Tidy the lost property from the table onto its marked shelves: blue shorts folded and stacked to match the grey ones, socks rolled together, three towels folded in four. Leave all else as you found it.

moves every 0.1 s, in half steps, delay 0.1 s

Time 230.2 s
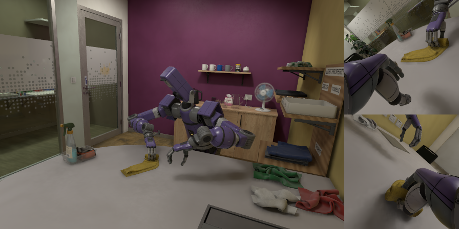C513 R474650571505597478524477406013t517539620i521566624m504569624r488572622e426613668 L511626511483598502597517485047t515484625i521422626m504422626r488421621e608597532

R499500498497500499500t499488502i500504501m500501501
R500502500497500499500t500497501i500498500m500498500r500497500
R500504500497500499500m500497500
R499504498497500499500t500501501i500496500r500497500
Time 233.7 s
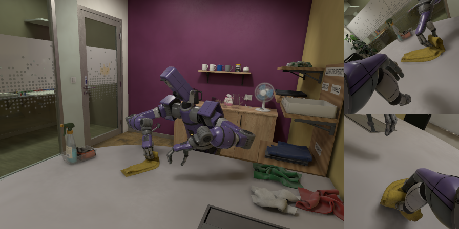C513 R473642563526596506486510401011t515535624i521560626m504561625r487555621e426608648 L511626511483599502597517485047t515484625i521422626m504422626r488421621e608597532

R495492485518524490500
R493492487518522490500
R493496486519520493500
R491500486518518498500m500499500r500499500
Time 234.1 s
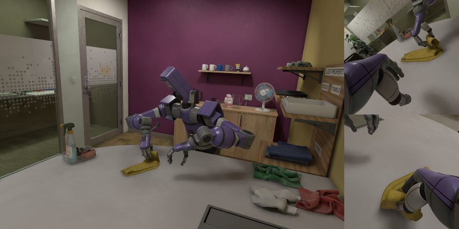C513 R472640560536592513471525408011t514534625i521560626m504561625r487555621e427607642 L511626511483599502597517485047t515484625i521422626m504422626r488421621e608597532

R491502486520518497500
R491504486520518497500
R490504484520518497500
R491504486518516498500
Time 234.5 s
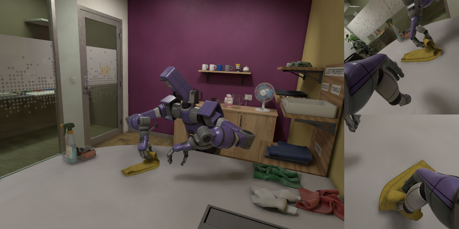C513 R471640557541589521459538417011t514534625i520559626m504560625r487554622e429605635 L511626511483599502597517485047t515484625i521422626m504422626r488421621e608597532

R489504487518516498500e509484471
R489504487518518498500
R488504485520518497500
R490504484520516497500
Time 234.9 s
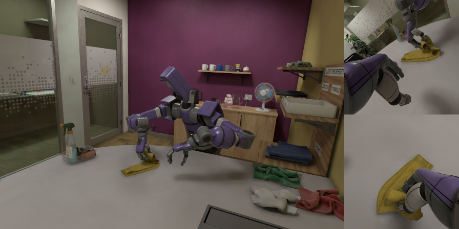C513 R469641555546584528451550429011t514534625i520559626m504560625r487554621e431602629 L511626511483599502597517485047t515484625i521422626m504422626r488421621e608597532

R491508486520512497500
R489512487520508497500
R487512488520506497500
R487512488518504498500
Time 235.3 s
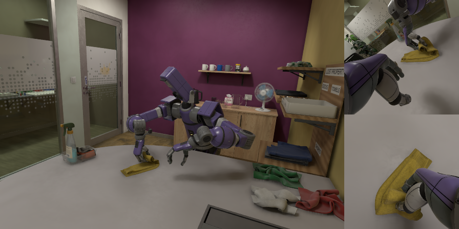C513 R467642552552578536446562443011t514534625i520559626m504560625r487554621e435601622 L511626511483599502597517485047t515484625i521422626m504422626r488421621e608597532

R489514487520504497500
R490514489518506498500
R494510494510504499500
hold
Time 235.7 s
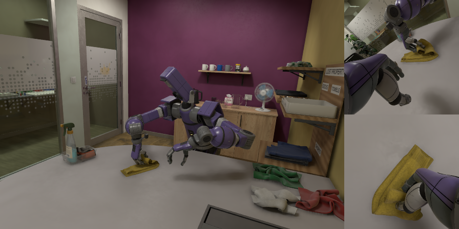C513 R464645550555571545446571454011t514534625i520559626m504560625r487554621e440600614 L511626511483599502597517485047t515484625i521422626m504422626r488421621e608597532

R500500500
hold
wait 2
R503496501503500497500
R506490504506500494500t501501500i501499500r500503500e502486493
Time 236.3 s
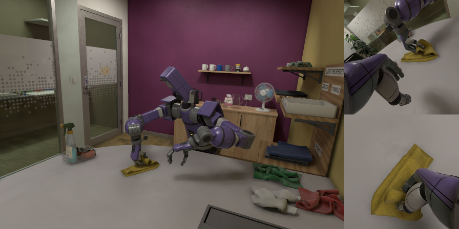C513 R464645550555570545446571455011t514534625i520559626m504560625r487554621e441600614 L511626511483598502597517485047t515484625i521422626m504422626r488421621e608597532

R506488504508500493500t501500500i501500500r500505500e502480493
R504488505506500494500r500505500e500482494
R506490506506500492500e499488496
R506490506506500492500t501502499e499488498
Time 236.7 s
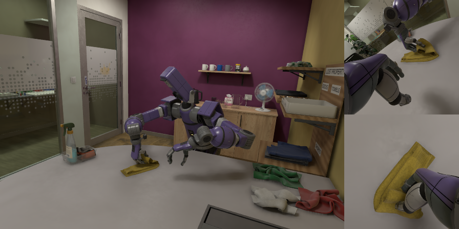C513 R465643551559565548450576459012t515533625i521560626m504560625r487558621e441597613 L511626511483598502597517485047t515484625i521422626m504422626r488421621e608597532

R509494507506500494500i499500499m500499500e500492500
R512500511506500494500e499496498
R513504512506500494500e498502501
R512502511506500492500i500499500e500504500
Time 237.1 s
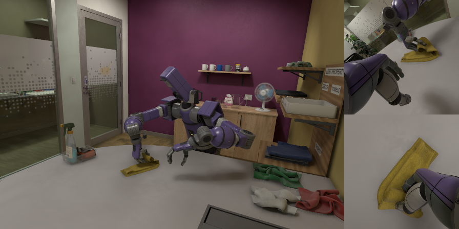C513 R467642553562560551454580462011t515534624i521560625m504560626r487560621e441595613 L511626511483598502597517485047t515484625i521422626m504422626r488421621e608597532

R513504512506500492500e499502498
R512504511506500494500m500499499e500500500
R509508507e498496501
R503510503499500503500t500502499i500499500e495494504
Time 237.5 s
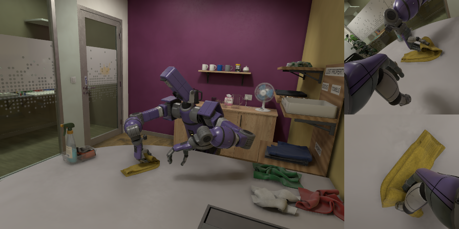C513 R470642555565554553458584466011t515534624i521560625m504560625r487560621e441596613 L511626511483598502597517485047t515484625i521422626m504422626r488421621e608597532

R500512500497500503500
R500510500497500503500
R502508499
hold
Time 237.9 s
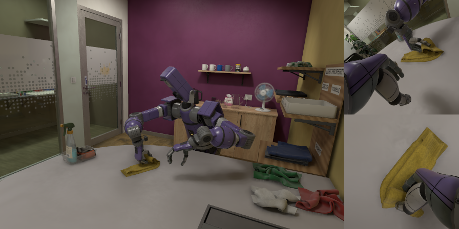C513 R471645555564556553457583465010t515534624i521560625m504559625r487560621e440595614 L511626511483598502597517485047t515484625i521422626m504422626r488421621e608597532

Rt500502500
Rm501500500
Rt500500501i500500499m501501500r500502500
R498498501496500506500m500502501
R497498499488500513500
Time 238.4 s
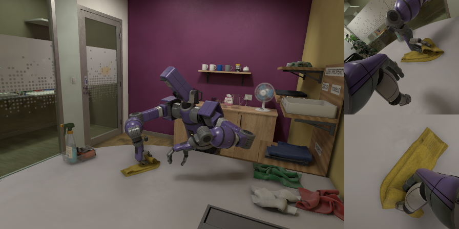C513 R471645555564556552456583464011t515534625i521560625m505560625r487560621e440595614 L511626511483598502597517485047t515484625i521422626m504422626r488421621e608597532

R497496499485500518500t500498499i501502500m500502500r500502500
R497498499485500518500t500500499i501501501m500500499r501500500
R497498499483500519500t501496499i500504501m500503500r500503500
R497498497483500519500t500498500i500501500m500501500r500501500
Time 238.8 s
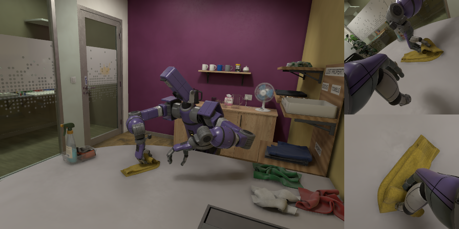C513 R470645555556569546446572456014t515532624i522562625m504562625r488562621e437594617 L511626511483598502597517485047t515484625i521422626m504422626r488421621e608597532

R499496498485500518500t500496500i499503500m500504500r500504500
R499498498485500518500t500499500i500501500m500501500r500502500
R497498497485500518500t500496500i500504500m500504500r500504500
R494500496485500518500t500499500i500501500m500501500r500501500e493486509
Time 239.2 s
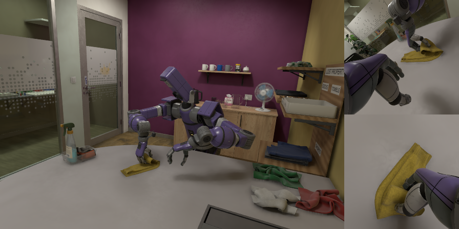C513 R469645554545581537437558448020t515529624i521565625m504565625r487566622e435592619 L511626511483598502597517485047t515484625i521422626m504422626r488421621e608597532

R494500496485500518500t500495500i500505500m500505500r500504500
R497500497485500518500t500499500i500501500m500501500r500501500
R497500497486500515500t500495500i500505500m500505500r500505500
R495500498486500515500t500499500i500501500m500501500r500501500
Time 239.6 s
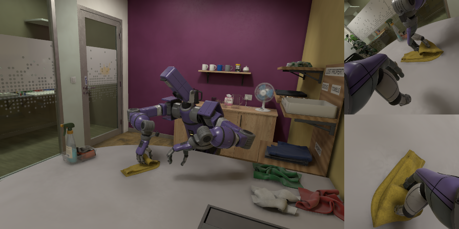C513 R468645553534590528431544443028t515525624i521568625m504569625r487569622e434590621 L511626511483598502597517485047t515484625i521422626m504422626r488421621e608597533

R494500496486500515500t500494500i500505500m500505500r500505500
R496500495486500515500t500499500i500501500m500501500r500501500
R496502495487500517500t500494500i500506500m500505500r500506500
R495502498487500517500t500499500i500501500m500501500r500501500
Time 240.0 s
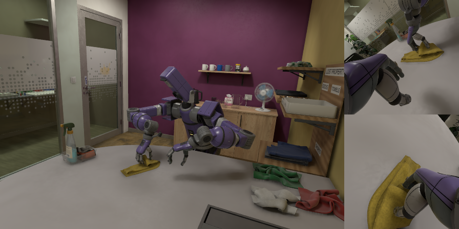C513 R466645551523596518426529439035t515522624i521572626m504572625r487573622e433589622 L511626511483598502597517485047t515484625i521422626m504422626r488421621e608597532

R497494499488500515500t500494500i500506500m500506500r500506500
R500486500491500510500t500499500i500501500m500501500r500501500
R502484499493500509500t500494500i500505500m500506500r500506500
R501484502494500508500t500499500i499500500m500501500r500501500e499482498
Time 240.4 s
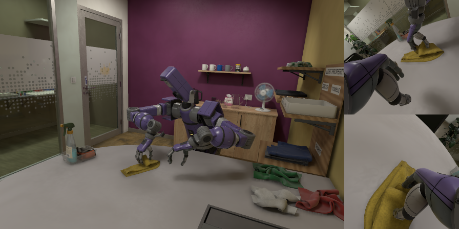C513 R465644551513599511424517437044t515518624i521577626m504577625r487577622e433588622 L511626511483598502597517485047t515484625i521422626m504422626r488421621e608597532

R503482501494500508500t500494500i500505500m500505500r500505500
R503480501494500506500t500499500i500501500m500500499r501500500
R503480501492500507500t500494500i500506500m500505500r500505500
R501482502493500509500t501499500i500501500m500501500r500501500
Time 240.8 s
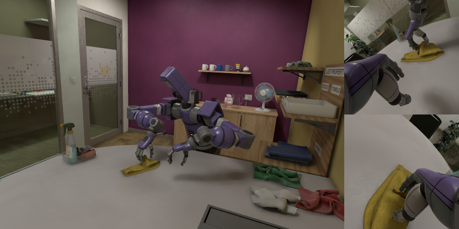C513 R466640551508600506423510437051t514513624i521580626m504580625r488581622e433585622 L511626511483598502597517485047t515484625i521422626m504422626r488421621e608597532

R506488504493500509500t501494500i500506500m500506500r500506500
R512494511493500511500t500499500i500501500m500501500r500501500
R515498514491500512500t500494500i500505500m500505500r500505500
R518500515491500512500t500499500i500501500m500501500r500501500
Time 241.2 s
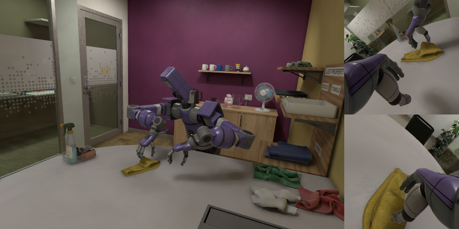C513 R467638552500600500423500436060t515509624i521584626m504584625r488585622e433584622 L511626511483598502597517485047t515484625i521422626m504422626r488421621e608597532

R518500515491500512500t500495500i500505500m500505500r500505500
R518500515491500512500t500499500i500501500m500501500r500501500
R517500513491500512500t500495500i500505500m500505500r500505500
R517498513491500512500
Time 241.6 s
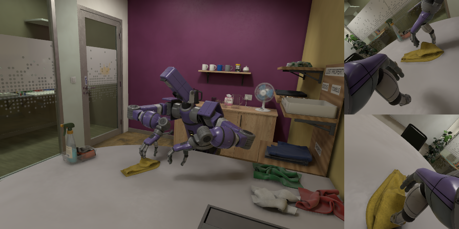C513 R470637555491599493423489437067t515506624i521588626m504588625r488588622e434584620 L511626511483598502597517485047t515484625i521422626m504422626r488421621e608597532

R512498511492500507500
R504500505497500503500
Re500496500
hold
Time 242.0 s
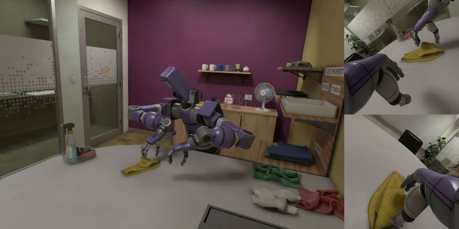C513 R472637557486598489424482438074t515502624i521591626m504591625r487592622e435584619 L511626511483598502597517485047t515484625i521422626m504422626r488421621e608597532

Rt500502500m500499500r500499500
R497504497503500497500t500503500r500498500
R493508492504500494500t500508500i500497500m500498500r500496500
R488512489506500492500t500503500i500498500m500497500r500498500
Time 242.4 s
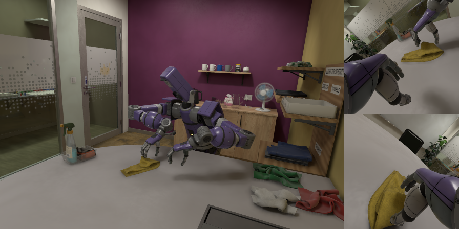C513 R472638556488599490424484437071t515504624i521591626m504591625r488591622e435584619 L511626511483598502597517485047t515484625i521422626m504422626r488421621e608597532

R488512489507500491500t500502500i500497500m500496500r500497500
R487510488507500491500i500497500m500496500r500497500
R487512488507500491500t500502500i500497500m500496500r500496500
R488512489507500491500t500503500i500496500m500496500r500496500
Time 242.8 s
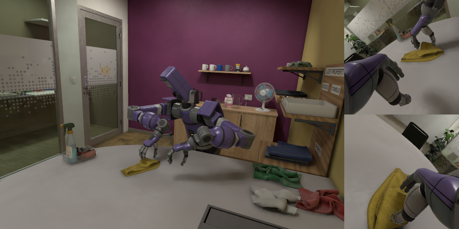C513 R469640554494600495423493437064t515508624i521587626m504586625r488587622e434585620 L511626511483598502597517485047t515484625i521422626m504422626r488421621e608597532

R488512489507500491500i500496500
R493514492504500492500t500505500i500498500e499500503
R497516497t500500501i500501500
R499518498500500500500t500499500i500499500
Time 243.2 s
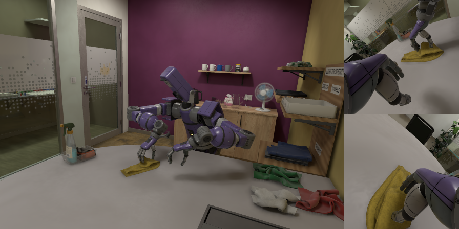C513 R468643552500600500423500437056t515512624i521584626m504583625r488583622e433586621 L511626511483598502597517485047t515484625i521422626m504422626r488421621e608597532

R500520500t500499500
R501520502
R500518500
R500512500
